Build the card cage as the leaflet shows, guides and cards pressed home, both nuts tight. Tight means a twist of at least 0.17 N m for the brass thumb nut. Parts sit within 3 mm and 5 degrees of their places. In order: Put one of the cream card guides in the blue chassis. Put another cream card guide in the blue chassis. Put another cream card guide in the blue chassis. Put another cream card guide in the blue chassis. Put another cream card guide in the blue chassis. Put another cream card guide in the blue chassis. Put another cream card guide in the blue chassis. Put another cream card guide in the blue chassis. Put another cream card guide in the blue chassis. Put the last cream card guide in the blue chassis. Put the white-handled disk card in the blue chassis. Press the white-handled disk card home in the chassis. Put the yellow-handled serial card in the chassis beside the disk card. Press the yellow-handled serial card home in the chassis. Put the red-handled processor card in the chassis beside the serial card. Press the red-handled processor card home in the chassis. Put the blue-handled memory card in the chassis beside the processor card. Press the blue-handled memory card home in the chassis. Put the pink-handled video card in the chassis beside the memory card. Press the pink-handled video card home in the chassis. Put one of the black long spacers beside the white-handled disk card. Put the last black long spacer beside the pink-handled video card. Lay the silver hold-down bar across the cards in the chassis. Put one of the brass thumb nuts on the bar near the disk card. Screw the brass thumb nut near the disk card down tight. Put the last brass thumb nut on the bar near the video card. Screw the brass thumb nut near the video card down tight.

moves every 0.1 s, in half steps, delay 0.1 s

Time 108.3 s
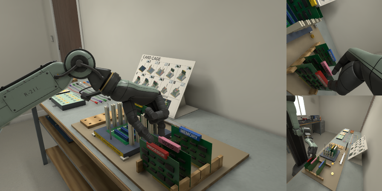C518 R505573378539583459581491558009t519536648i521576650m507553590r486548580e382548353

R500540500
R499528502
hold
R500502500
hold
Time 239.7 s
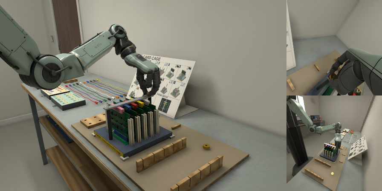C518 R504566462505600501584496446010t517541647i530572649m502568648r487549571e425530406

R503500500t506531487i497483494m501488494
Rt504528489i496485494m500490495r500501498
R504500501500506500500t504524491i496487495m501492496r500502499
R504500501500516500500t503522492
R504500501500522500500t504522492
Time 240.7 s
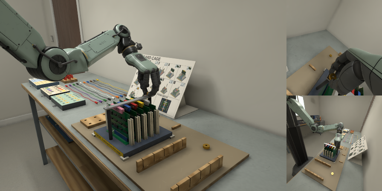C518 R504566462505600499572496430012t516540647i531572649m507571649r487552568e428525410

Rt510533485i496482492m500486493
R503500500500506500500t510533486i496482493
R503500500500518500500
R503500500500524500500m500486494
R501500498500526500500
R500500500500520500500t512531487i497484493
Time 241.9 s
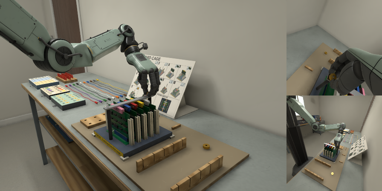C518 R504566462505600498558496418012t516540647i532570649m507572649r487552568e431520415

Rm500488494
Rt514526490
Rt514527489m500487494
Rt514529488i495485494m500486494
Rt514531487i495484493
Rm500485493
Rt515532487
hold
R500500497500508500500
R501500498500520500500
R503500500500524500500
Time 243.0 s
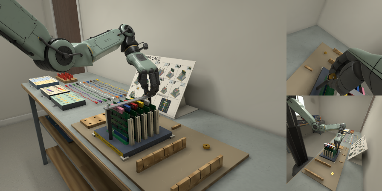C518 R504566462505600498553496415013t518540648i531571649m508572649r487552568e432518416

hold
hold
Rt515533486i496483493m499483493
R501500498
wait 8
Rt515531487i497484493m500484492
Rt508516495i499492497m500492496
Rt499500500i499500500m500499500
Rt500499500i500501500m500501500
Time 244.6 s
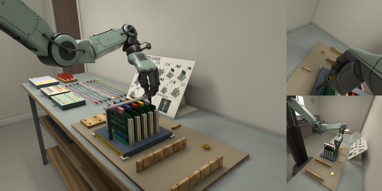C518 R504566462504600498549496413013t517540648i531571649m507573649r487552568e434517418

Ri499501500
Rt501500500i500501500m500501500
Rt501500500i500501500m500502500
Rt502496500i500505500m500506500r500499501
Rt503494500i500508500m500506500r500498505
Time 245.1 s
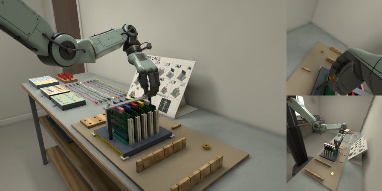C518 R504566462504600498548496412021t516536648i531575650m507576650r487552568e434516418

Rt503494500m501504500r500497508
Rt502498500i500503500r500497508
Rr500499506
Rr500500504
hold
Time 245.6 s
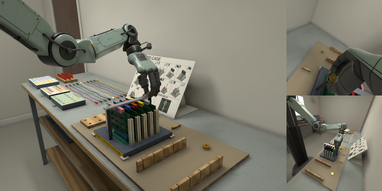C518 R504566462504600498548496412030t519531648i531581650m508580650r487549579e434516418

hold
R498496499500494500500t500497500i500503500m500503500
R497490498500486500500
R497484498501476498500m500503500
R498480499501468498500
R498476499500462500500
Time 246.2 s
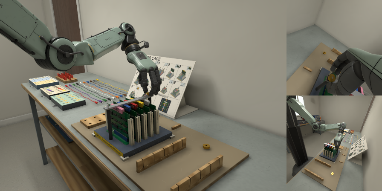C518 R504563462505600499560496420036t519529648i531584650m508583650r487549579e430522414

R500472497500462500500
R505462494500472500500
R514458488500480500500
R531478476500470500500
R547506460498456499500
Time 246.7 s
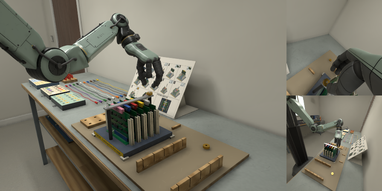C518 R505555460505600500579496438036t519528648i531584650m508584650r487549579e428526409

R553522452498450499500
R553528452500448500500
R554530455500448500500
R554530455500448497500
R554530455501448498500
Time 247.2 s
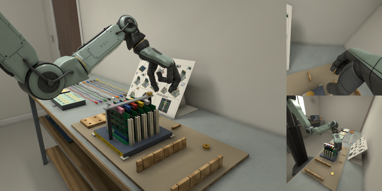C518 R520560447504600501599496486036t519528648i531584650m508584650r487549579e429536390

R553530452500448500500
R553530452500448500500
R555530454501448498500
R555530454501448498500
R554530455500448500500
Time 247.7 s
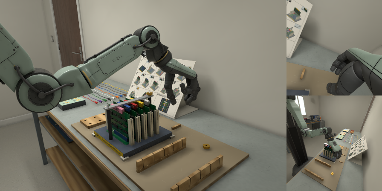C518 R534568436504600502595496531036t519528648i531584650m508584650r487549579e433537380

R554530455500450500500
R552528457500452500500
R548532459500454500500
R546538462501458498500
R534544471503468500500
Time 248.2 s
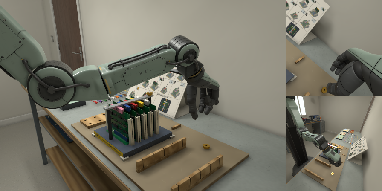C518 R549577423503600502567496574036t519528648i531584650m508584650r487549579e450528372

R518550483500482500500
R505552494500492500500
R501544498
R500528500
hold
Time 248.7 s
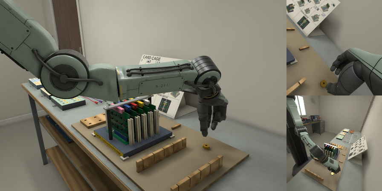C518 R553590420502600503557496582036t519528648i531584650m508584650r487549579e455525371

hold
hold
hold
R499520502
R499540502
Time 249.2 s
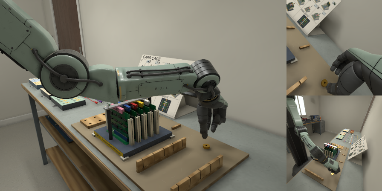C518 R553591420502600504557496582036t519528648i531584650m508584650r487549579e455525371

R500548500
R502546501
R502540501
R500530500
R500516500
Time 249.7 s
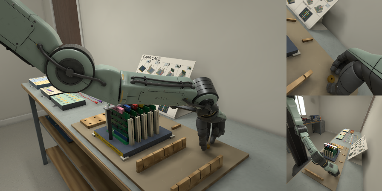C518 R553603420502600504557496582036t519528648i531584650m508584650r487549579e458522372

hold
Rt500501501
hold
Ri500499500m500499500
Rt500504500i500496500m500495500
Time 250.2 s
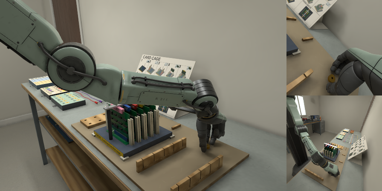C518 R553604420502600503557496582036t520528649i531584650m508584650r487549579e459521372

R497508500t500505500
R499510502t500506500i500496500m500495500
Ri500496500m500495500
R499510502t500507499i500496500m500495500
Rt500508499i500496500m500495500
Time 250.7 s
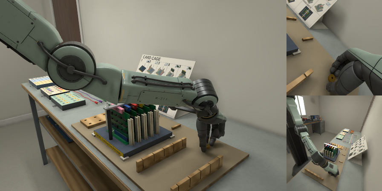C518 R553603420502600503557496582028t520530649i531578650m508576650r487549579e460521372

Ri500496500m500495500
Ri500496500m500495500
Rt499509499i500496500m500495500
Ri500496500m500495500
Rt500510499i500496500m500495500
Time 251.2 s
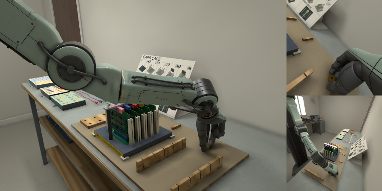C518 R553603420502600503557497582020t520531650i531571650m508568650r487549579e460521372

Rt500511499i500495500m500495500
Rt500506499i500495500m500500499
Rt500510498i500499500m500498499
Rt500514497i499499499m500497498r500500498
R499506502t500516496i499498498m500496498r500500496
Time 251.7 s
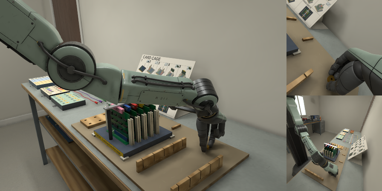C518 R553603420502600503557497582017t520531650i531569650m508566650r487549579e460521372

R499484502i499497499m500496499
R498458503i499495499r500500497
R490436503i499494498m499493497r500500497
R479428502500498500500t501511498r500500497
R469430502500496500500r500501497
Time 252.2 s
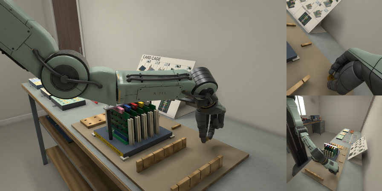C518 R551591420503600503557496582014t520535649i531570650m508567651r487549573e453527371

R454440505500494500500i499494498r500501497
R438450509500494500500
R422456511499492502500r500501497
R410460513500490503500
R405462514500490503500
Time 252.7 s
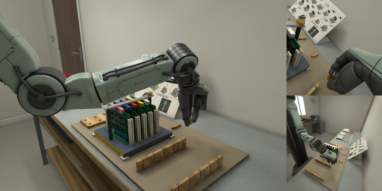C518 R533577423503600504551495586014t520534650i531570650m508566650r487551569e438536369

R403462512500490503500t500512497r500501499
R403464512499490502500
R403464512499490502500
R403464512500490503500
R403464512500490503500
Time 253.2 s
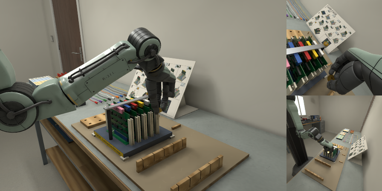C518 R506566426503600504543495590014t520534650i531570650m508566650r487552568e421544367

R405464514499490504500
R405464514498490503500
R405464514499490502500
R403464512500490503500
R403474512500490503500
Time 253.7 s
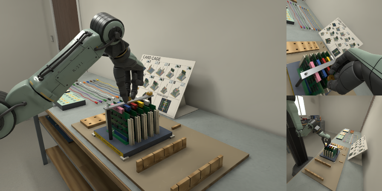C518 R482557430503600503536496593014t520534650i531570650m508566650r487552568e410547366

R408488513500490503500
R438516509
R472540504500496503500
R492534501
hold
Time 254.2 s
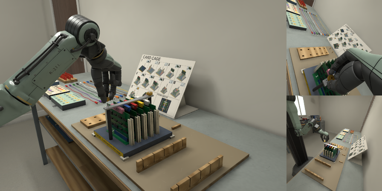C518 R465560432501600504530496595014t520534650i531570650m508566650r487552568e397549360

R502500501500500500500
R500500500
R500500500
R503500500
R506502502
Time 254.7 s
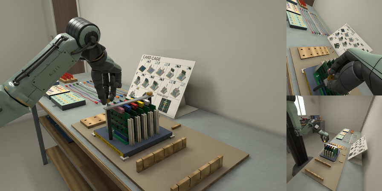C518 R465560432501600504530496595014t520534650i531570650m508566650r487552568e398549361

R504504501
R502506501
R500508500
R498508499
R500506500
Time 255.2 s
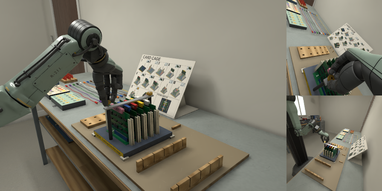C518 R466562432501600504530496595014t520534650i531570650m508566650r487552568e398549360

hold
R500500500
hold
hold
R500506500
R500510500
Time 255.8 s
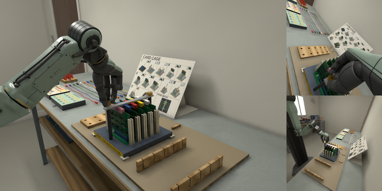C518 R466563432501600504530496595014t520534650i531570650m508566650r487552568e397549360

R500508500
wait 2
Rt500507499i499497499m500497499
Rt500501500i500499500m500499500
Rt500499500i500501500m500501500
Ri500501500
Ri500502500m500502500
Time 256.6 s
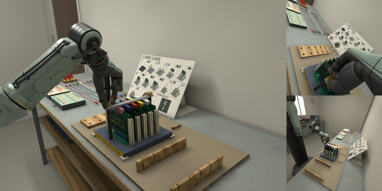C518 R466564432502600504530496595017t520532650i531570650m508566650r487552568e397549360

Rt500499500
Rt500496500i500505500m500505500
Rt500494499i500509500m500512500r500498505
Rt500494499i500511500m500515500r500497508
Rt500493499i500511500m500514500r500497508
Rt500497500r500499506
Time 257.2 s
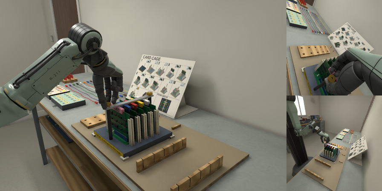C518 R466564432501600504530496595033t520527649i531579650m508578650r487549572e396549360

Rt500499500r500500504
Rt500502500
hold
R499500502r500500501
R498498509
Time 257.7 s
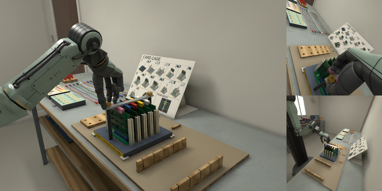C518 R466564432501600504530496595042t520525649i531586650m508586650r487548579e396549360

R500498513
R504500515
R503500512
R502498507
Rt500504499
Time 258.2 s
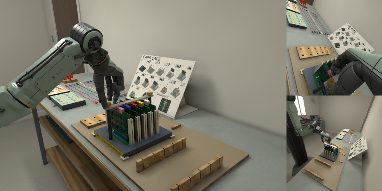C518 R466564435501600504530496595046t520522649i531586650m508586650r487548580e398548361

Rt500505499
Rt500506499
R496500505t500507499
R489500512t500508499
R486500519
R490500527t501509499
R502500531t501510499
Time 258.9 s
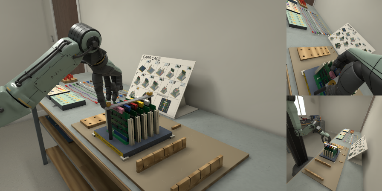C518 R464564437501600504530496595046t519521649i531586650m508586650r487548580e398549361

R513498530t500511499
R522498521t498510499
R528500509t496506499
R528500499t495502500
R523500490t498496501
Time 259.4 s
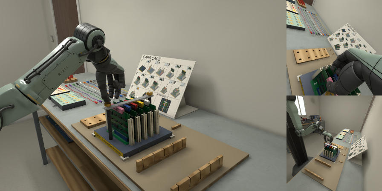C518 R468564443501600504530496595034t520533648i531586650m508586650r487548580e403548365

R516500482t499493501
R508500476t500492501
R499502474t500491501
R489502474t501489501
R480502477t503487501
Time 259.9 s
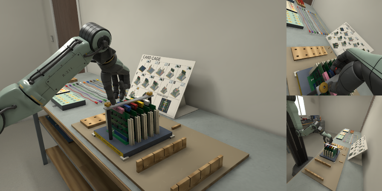C518 R471564438501600504530496595035t517532648i531586650m508586650r487548580e402548363

R471502486t505488501
R468500499
R472500511t506498501
R480502520t503501500
R491500526t502503500
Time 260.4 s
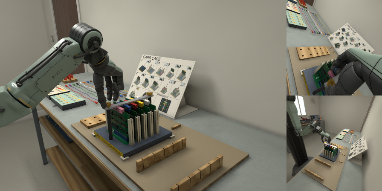C518 R465564437502600504530496595049t521519649i531586650m508586650r487548580e397549361

R502500524t498506500
R510500523t497507500
R518500519t495508499
R526500509t495506499
R530500500t492507499
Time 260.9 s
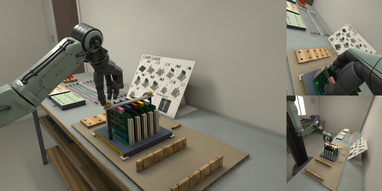C518 R466564443501600504530496595045t526522649i531586650m508586650r487548580e401548364

R531500488t488505499
R526500479t488500499
R513500472t492496500
R500500470t496494500
R488500476t502495501
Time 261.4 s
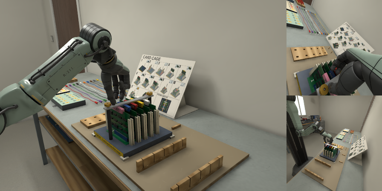C518 R472564439501600504530496595037t515530648i531586650m508586650r487548580e403548364

R480500483t504495501
R477500490t506496501
R474502501t508497501
R472502511t509499501
R477500520t509502501
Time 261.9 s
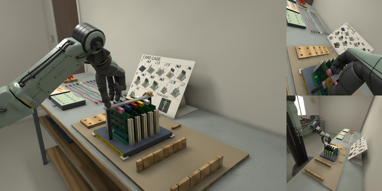C518 R466564435501600504530496595047t515521649i531586650m508586650r487548580e397549361

R488500529t507505500
R501500528t503507500
R512500524t500506499
R520500517t498505499
R524500508t496503499
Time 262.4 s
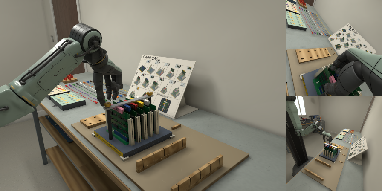C518 R465564441501600504530496595042t525525649i531586650m508586650r487548580e399548363

R527500500t494502500
R527500490t492500500
R521500478t492497500
R512500471t493494500
R500502470t495492501
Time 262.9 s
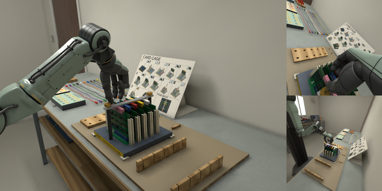C518 R471564440501600504530496595034t520534647i531586650m508586650r487548580e403548364

R488502473500500500500t497490501
R478502479t500490501
R474502488t503491501
R476502495t506494501
R486500499t507497501
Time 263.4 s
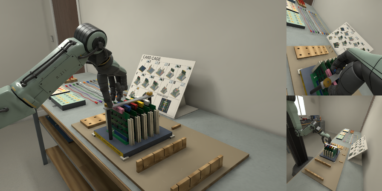C518 R468564435502600504530496595044t513523648i531586650m508586650r487548580e399548362

R494500501t506501501
Rt504503501
Rt503504500
R496500505t502505500
R486500512t501505499
